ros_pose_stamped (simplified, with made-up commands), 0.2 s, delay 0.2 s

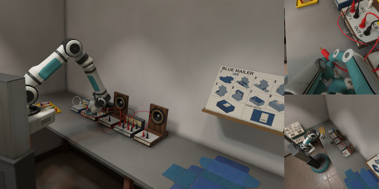R 545 -96 133, 34 68 -65, 7 -71 -70, 22, tips 0 24 110, 6 -4 143, -16 -19 81, -7 6 143, -16 -5 147. Base. Camera -779 -924 787, 91 29 -30, 33 -94 9
pose: {position: {x: 0.5451, y: -0.0956, z: 0.1327}, orientation: {x: -0.908, y: 0.031, z: -0.174, w: 0.379}}
gripper: {position: 0.0222}
thumb: {thumb_x: 0.0000, thumb_y: 0.0237, thumb_z: 0.1096}
index: {index_x: 0.0062, index_y: -0.0044, index_z: 0.1428}
middle: {middle_x: -0.0156, middle_y: -0.0186, middle_z: 0.0811}
ring: {ring_x: -0.0072, ring_y: 0.0058, ring_z: 0.1429}
little: {little_x: -0.0158, little_y: -0.0054, little_z: 0.1473}
base: {forward: 0.0000, left: 0.0000, turn_left: 0.000}

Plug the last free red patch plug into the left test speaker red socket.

pose: {position: {x: 0.5657, y: -0.1160, z: 0.1512}, orientation: {x: -0.912, y: -0.060, z: -0.273, w: 0.299}}
gripper: {position: 0.0196}
thumb: {thumb_x: 0.0000, thumb_y: 0.0283, thumb_z: 0.0999}
index: {index_x: -0.0039, index_y: 0.0023, index_z: 0.1348}
middle: {middle_x: -0.0122, middle_y: -0.0165, middle_z: 0.0928}
ring: {ring_x: 0.0026, ring_y: -0.0026, ring_z: 0.1342}
little: {little_x: -0.0148, little_y: -0.0053, little_z: 0.1468}
base: {forward: 0.0000, left: -0.0001, turn_left: 0.000}
